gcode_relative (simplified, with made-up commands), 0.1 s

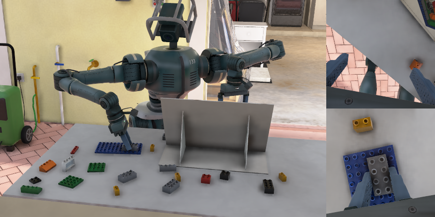R 353 -328 27, 15 34 -93, 92 -39 1, 31. L 388 138 140, -1 -1 -100, 0 -100 1, 110. Base. Camera 1866 -757 737, -88 34 -33, 36 93 1

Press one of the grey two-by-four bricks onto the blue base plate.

T1 G91 G1 X0.0 Y0.0 Z0.0 A0.0 B0.0 C0.0 S0.3
